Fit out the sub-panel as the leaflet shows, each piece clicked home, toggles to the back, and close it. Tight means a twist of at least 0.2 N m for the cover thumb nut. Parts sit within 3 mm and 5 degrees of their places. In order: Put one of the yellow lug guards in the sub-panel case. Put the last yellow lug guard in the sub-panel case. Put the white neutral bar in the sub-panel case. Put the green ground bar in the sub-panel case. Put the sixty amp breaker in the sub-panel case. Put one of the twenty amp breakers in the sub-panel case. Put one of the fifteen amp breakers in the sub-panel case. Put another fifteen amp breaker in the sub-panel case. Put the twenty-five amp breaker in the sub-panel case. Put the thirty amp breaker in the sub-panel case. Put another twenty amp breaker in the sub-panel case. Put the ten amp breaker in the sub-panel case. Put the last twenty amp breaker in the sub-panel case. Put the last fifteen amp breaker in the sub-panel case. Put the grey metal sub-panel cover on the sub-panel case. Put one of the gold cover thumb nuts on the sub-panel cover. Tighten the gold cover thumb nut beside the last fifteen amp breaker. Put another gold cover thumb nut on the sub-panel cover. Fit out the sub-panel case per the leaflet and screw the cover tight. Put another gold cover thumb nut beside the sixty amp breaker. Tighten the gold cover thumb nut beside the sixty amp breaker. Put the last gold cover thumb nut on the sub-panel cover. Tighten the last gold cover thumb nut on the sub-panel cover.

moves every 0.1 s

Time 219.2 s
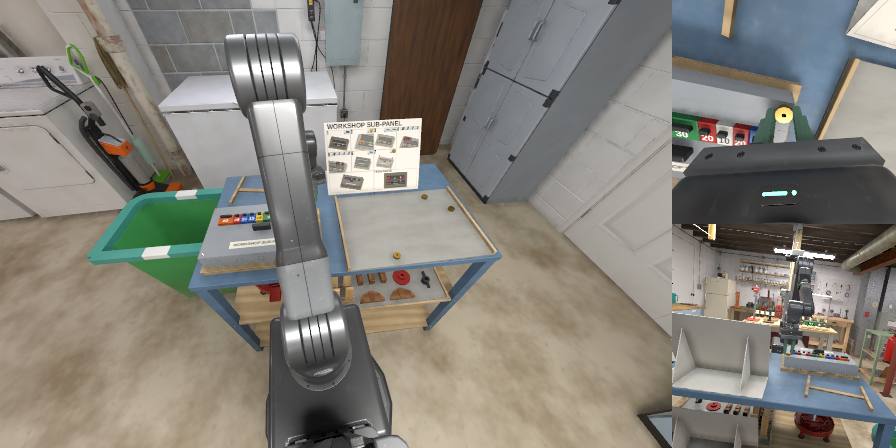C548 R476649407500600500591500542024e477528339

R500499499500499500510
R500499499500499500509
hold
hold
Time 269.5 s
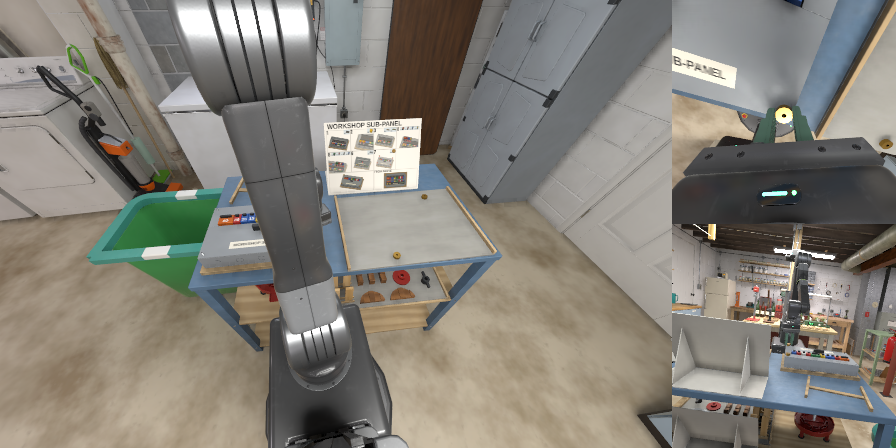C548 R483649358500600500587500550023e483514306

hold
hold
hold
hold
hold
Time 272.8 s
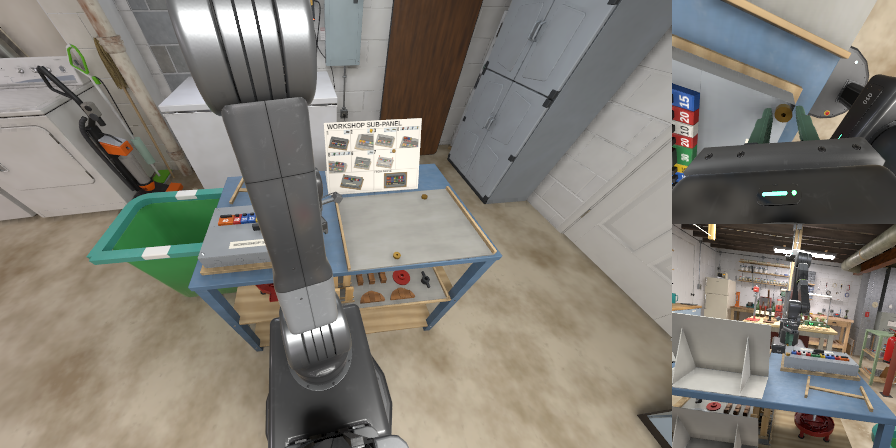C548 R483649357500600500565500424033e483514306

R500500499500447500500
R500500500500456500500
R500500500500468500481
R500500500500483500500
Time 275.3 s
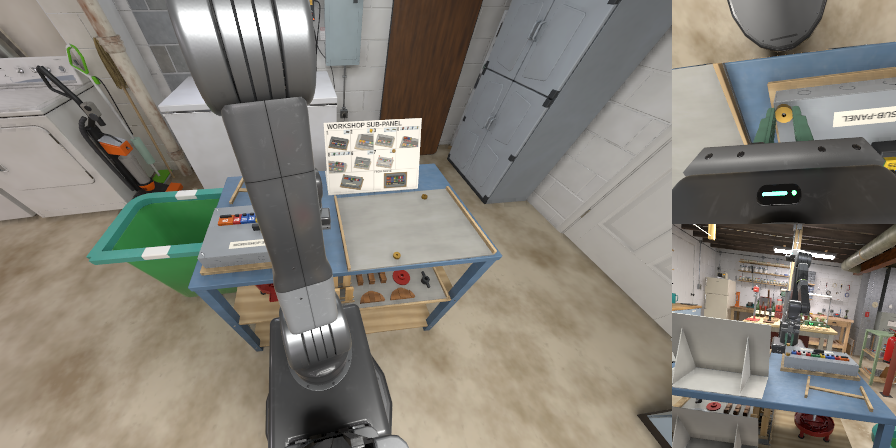C548 R483649358500600500400500500023e483514306

R500500498500556500500
R500500498500555500500
R500500498500555500500
R500500498500555500500
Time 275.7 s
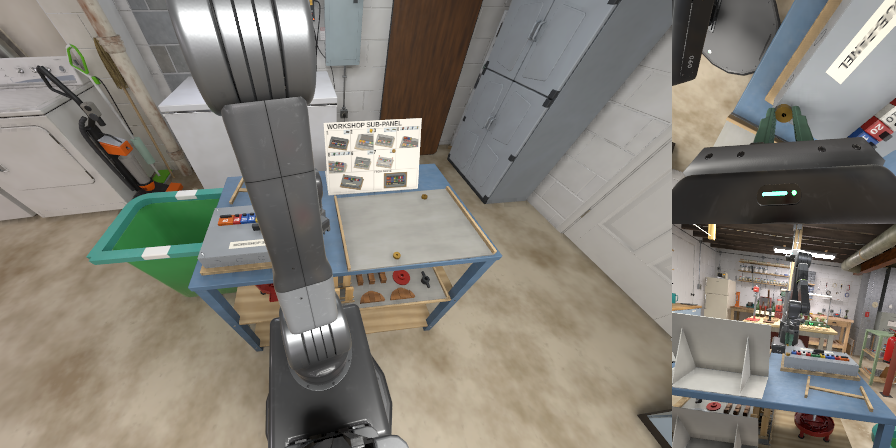C548 R483649358500600500434500575023e483514306

R500500498500556500500
R500500498500556500500
R500500499500555500500
R500500499500555500500
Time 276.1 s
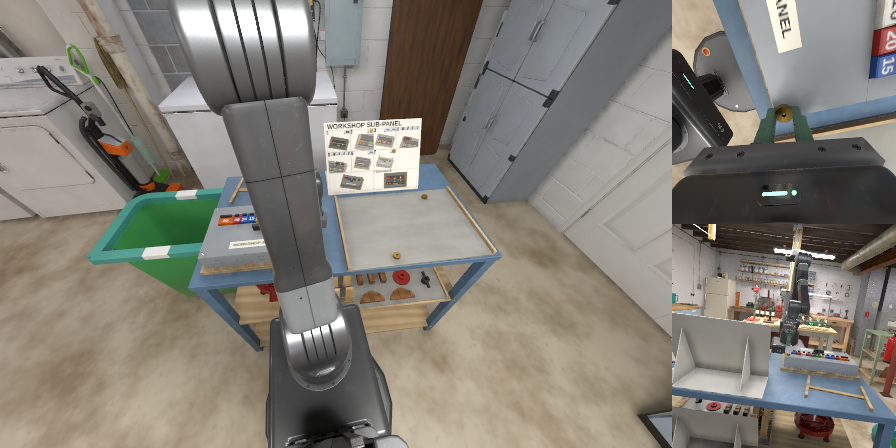C548 R483649357500600500513500599023e483514306

R500500499500556500500
R500500499500554500500
R500500499500544500500
R500500499500531500500
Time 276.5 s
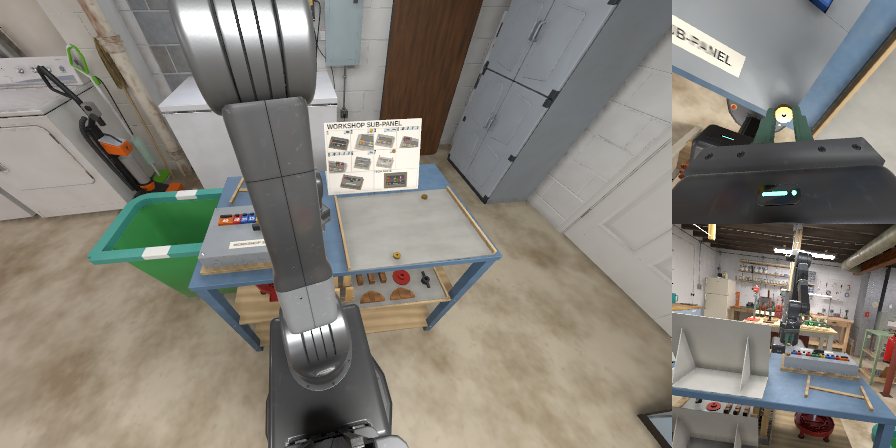C548 R483649357500600500578500562023e483514306

R500500499500516500500
R500500499500505500500
hold
hold
R500500499500500500510
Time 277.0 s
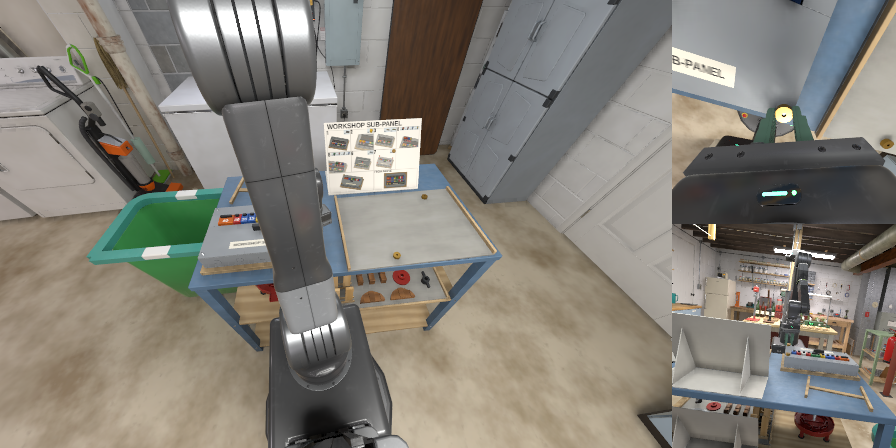C548 R483649357500600500587500550023e483514306

hold
hold
hold
R500499500500494500500
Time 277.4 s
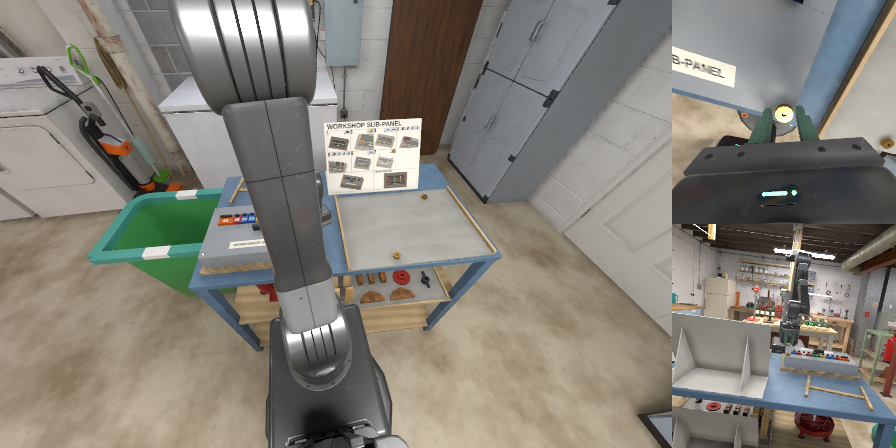C548 R483650357500600500587500550033e483514306

R500499500500482500500
R500500500500468500500
R500500500500455500500
R500500500500447500500
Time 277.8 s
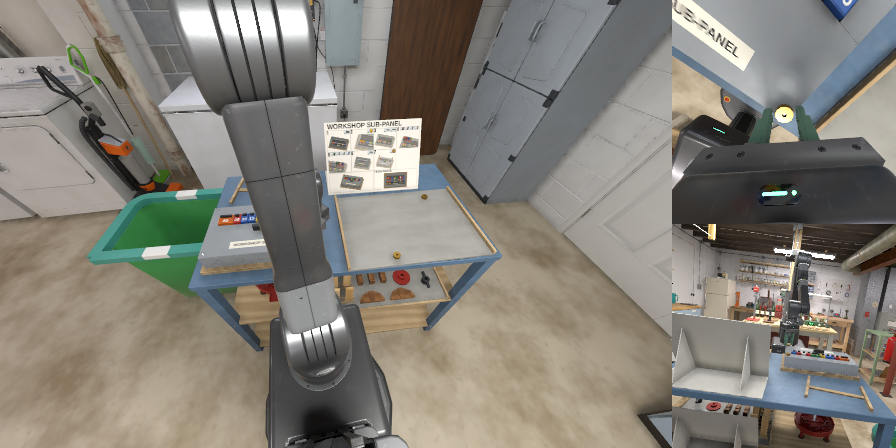C548 R483650357500600500555500583033e483514306

R500499499500444500500
R500499499500444500500
R500500500500444500500
R500500500500444500500
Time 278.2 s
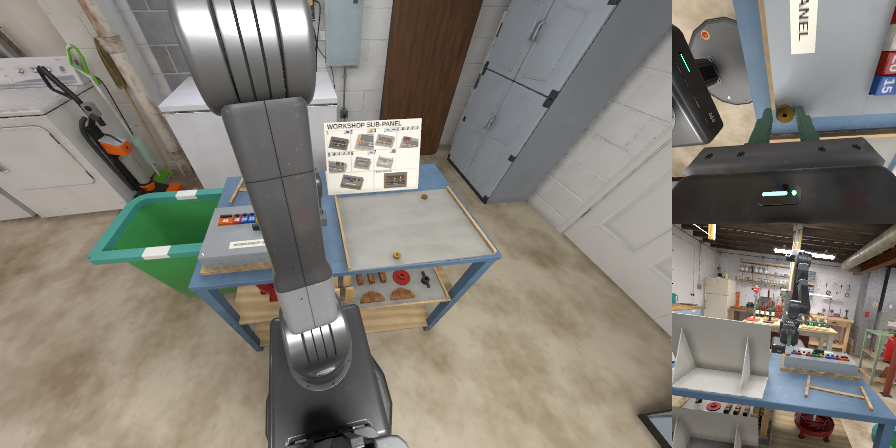C548 R483649357501600500474500596033e483514306

R500500500500444501500
R501500500500444501500
R501500500500444500500
R500499499500444500500
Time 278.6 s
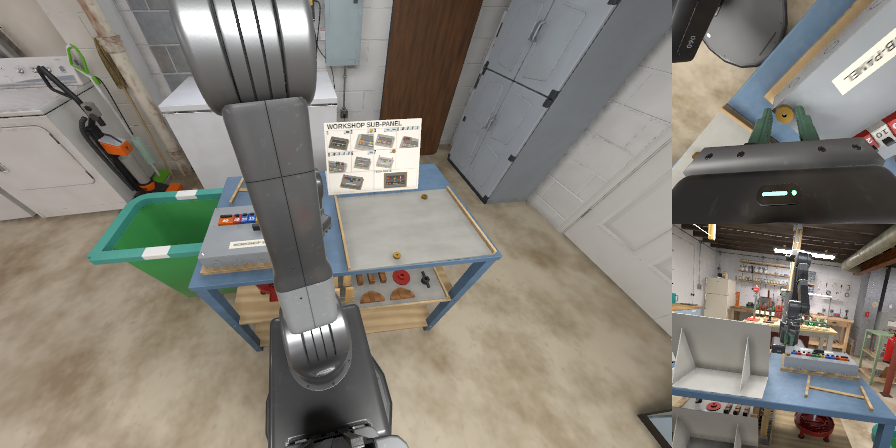C548 R483650358500600500410500543033e483514306

R499499499500443500500
R500500500500443500500
R500500500500444500500
R500500499500444500500
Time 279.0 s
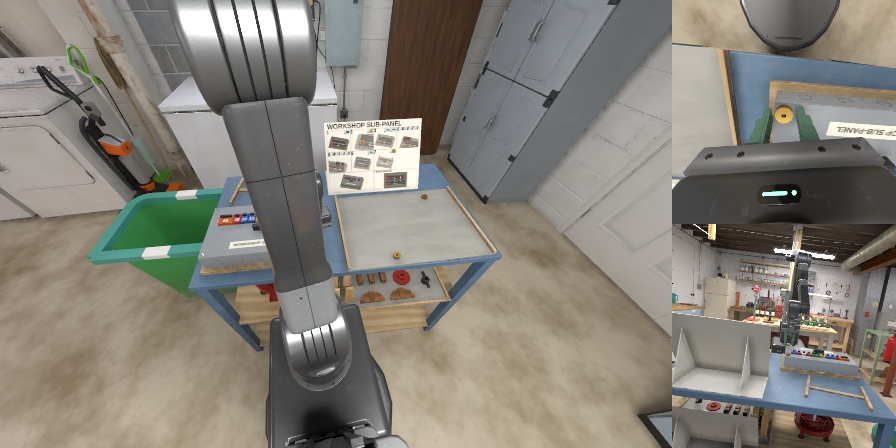C548 R483649357500600500408500460033e483514306

R500500499500444500500
R500500500500444500500
R500499500500444500500
R501499499500444500500
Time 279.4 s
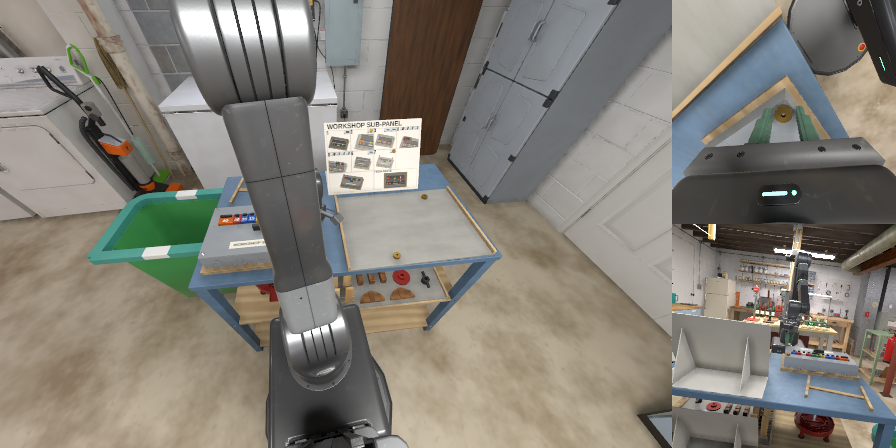C548 R483649357500600500470500404033e483514306

R501500499500444500500
R500500500500450500500
R500500500501462500500
R500500500501476500481
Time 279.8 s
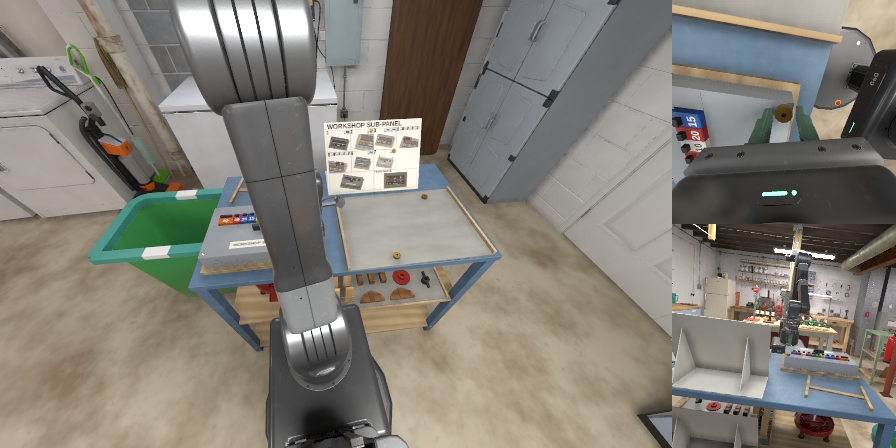C548 R483649357500600500542500409033e483514306

R500500499500490500500
hold
R500499500500500500500
hold
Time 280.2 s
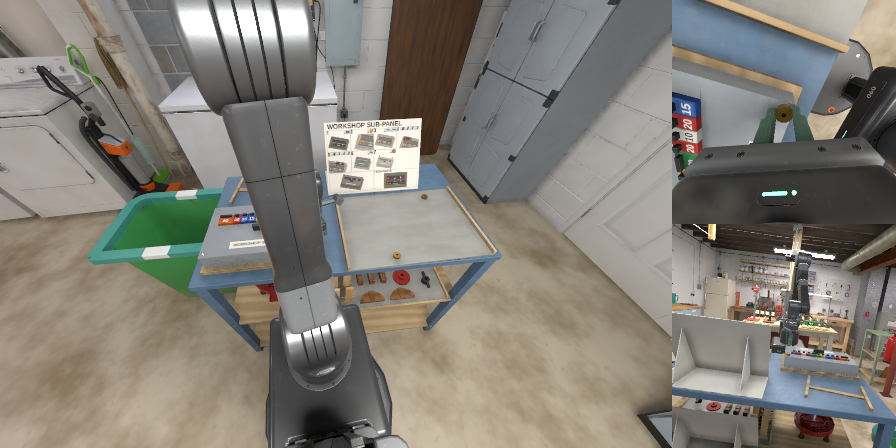C548 R483650357500600500550500413023e483514306

hold
R501499499500507500500
R501499499500518500500
R501499499500533500500
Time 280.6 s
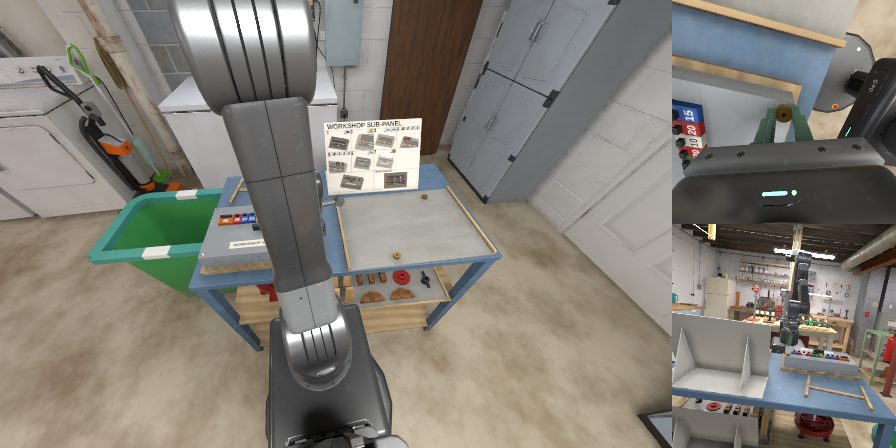C548 R483650357500600500539500408023e483514306

R501499499500547500500
R501499499500556500500
R501499499500558500500
R501499499500558500500
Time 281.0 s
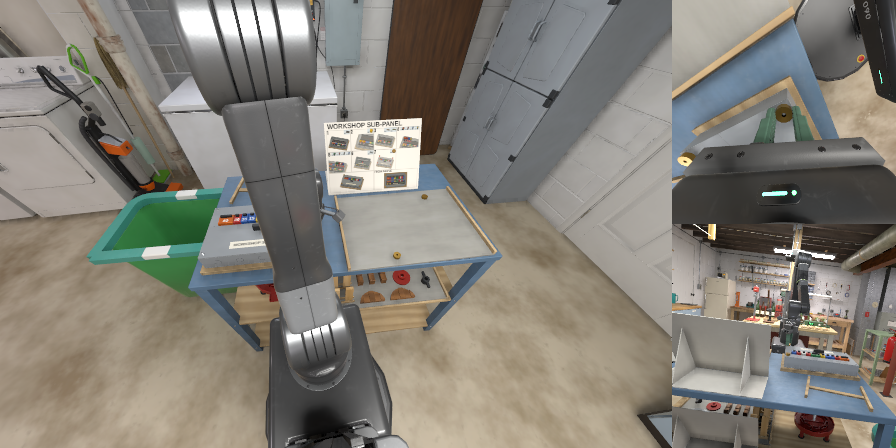C548 R483650357500600500463500407023e483514306

R501499499500559500500
R501499498500559500500
R500499498500558500500
R500499498500558500500
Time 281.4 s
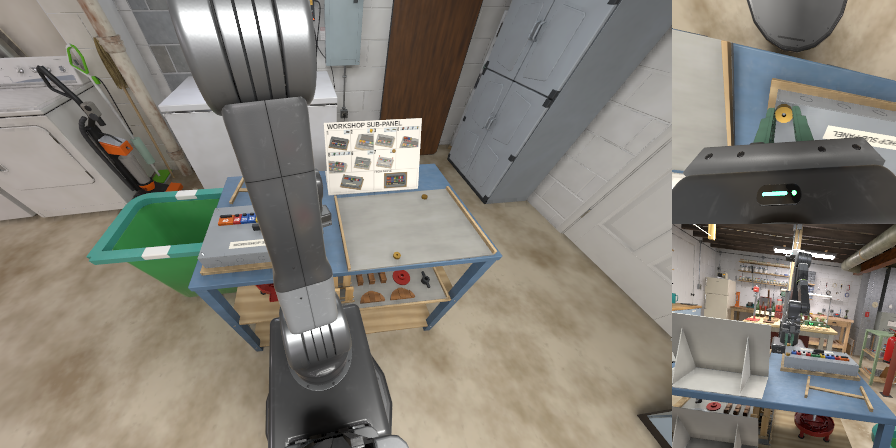C548 R483650358500600500405500470023e483514306

R500499498500559500500
R500499498500559500500
R500499498500558500500
R500499498500558500500
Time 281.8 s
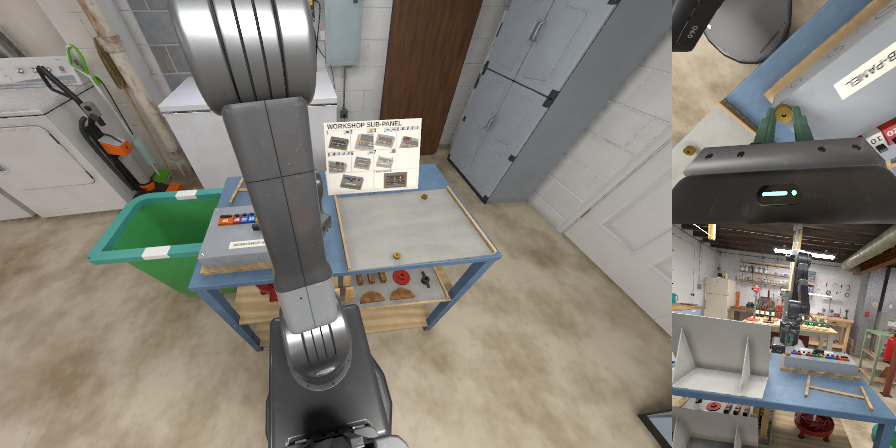C548 R483650358500600500416500554023e483514306

R500499498500559500500
R500499498500552500500
R500499498500540500500
R500499499500526500500
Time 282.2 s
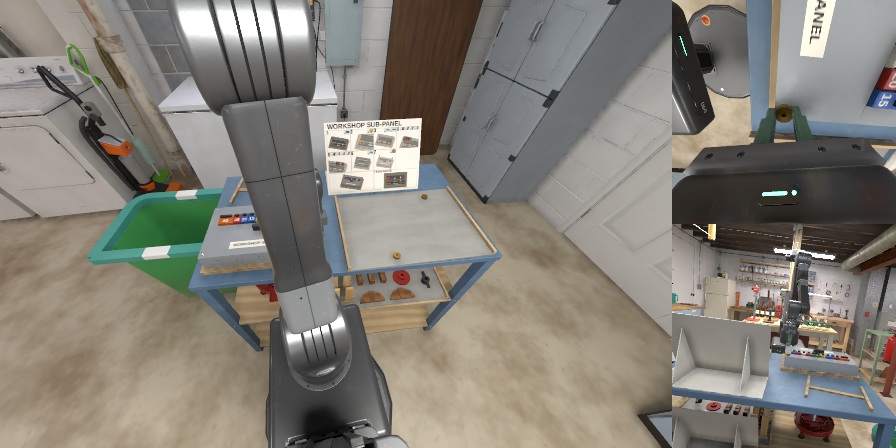C548 R483650357500600500475500597023e483514306

R500499499500513500500
hold
hold
R500499499500501500515
hold
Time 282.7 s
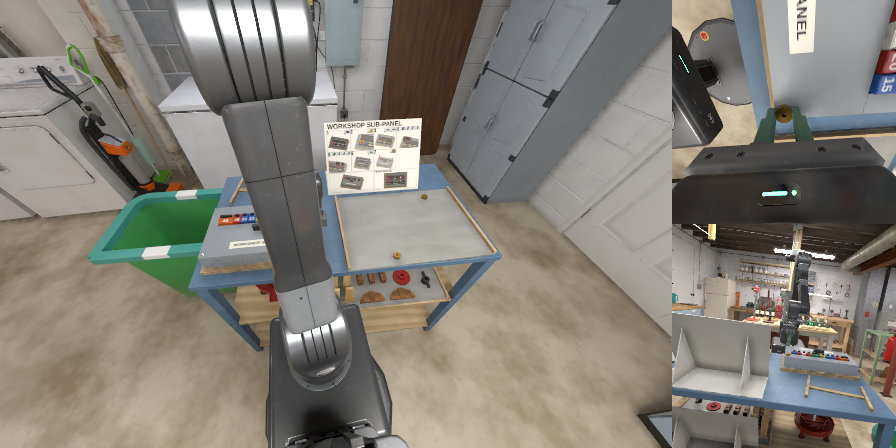C548 R483650357500600500485500599023e483514306

hold
hold
hold
hold
hold
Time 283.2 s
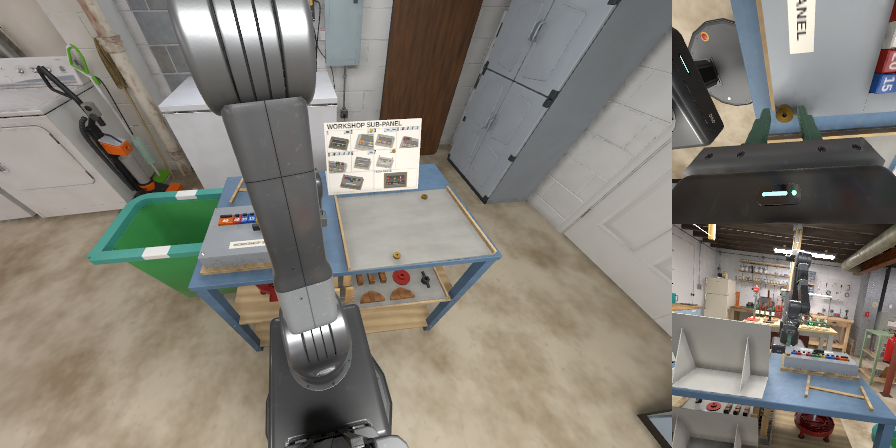C548 R483649357500600500486500599038e483514306

hold
hold
hold
R500501500
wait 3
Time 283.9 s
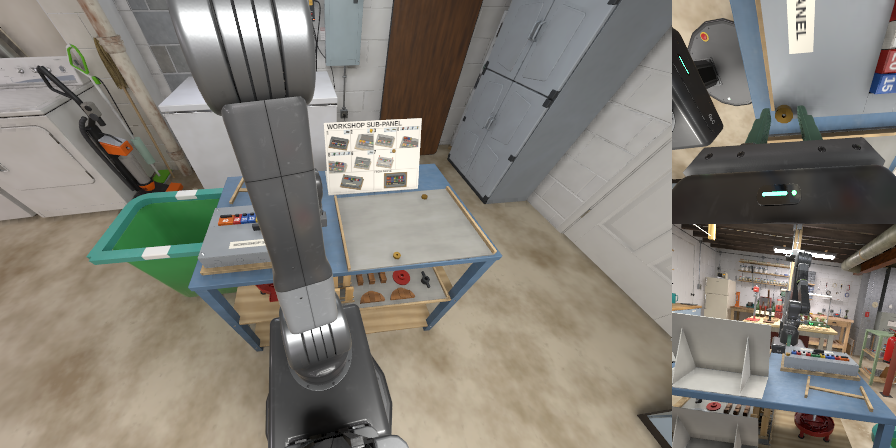C548 R483650358500600500486500599038e483514307

R501493500
R501485500
R501477500
R504473502
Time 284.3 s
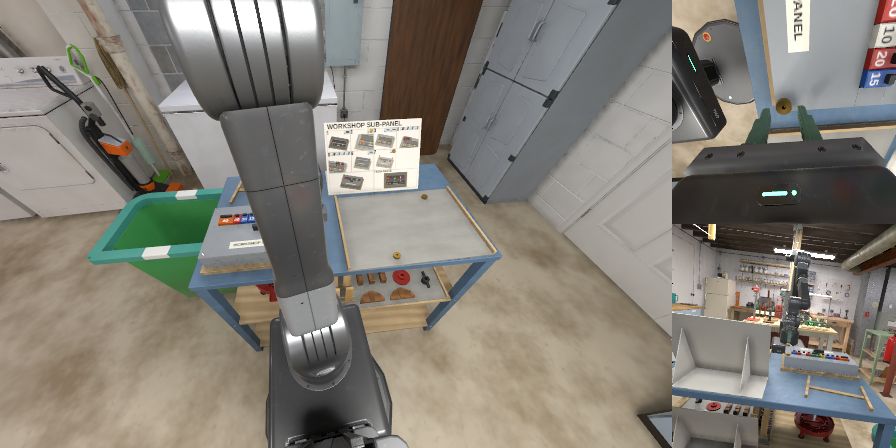C548 R484642358500600500486500599038e485512301

R512480508500499500500
R522491514499497500500
R535497523499496500500
R545499530500495500500
